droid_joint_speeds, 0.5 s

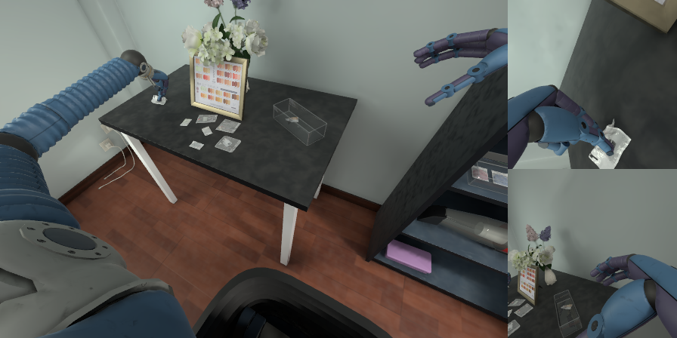R joints 53 26 -19 124 68 -75 59, 644 -31 310, -12 82 -55, 95 25 17, 116, tips 15 -27 139, 23 111 142, 6 111 142, -11 111 137. L joints 29 77 -15 79 59 -55 -7, 688 918 23, -3 38 -92, -100 -3 2, 1, tips 16 -24 145, 15 -41 142, 6 -38 69, -9 -36 58. Torso joints 234. Camera 131 47 530, 54 37 -76, 50 -86 -7

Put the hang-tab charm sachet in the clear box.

[0.00, 0.00, 0.00, 0.00, 0.00, 0.00, 0.00, 0.00, 0.000, 0.000, 0.000, 0.000, 0.000, 0.000, 0.000, 0.000, 0.000, 0.000, 0.000, 0.000, -0.16, 0.24, 0.07, 0.34, 0.32, 0.00, -0.17, 1.00, 0.000, 0.000, 0.000, 0.000, 0.000, 0.000, 0.000, 0.000, 0.000, 0.000, 0.000, 0.000, 0.000]
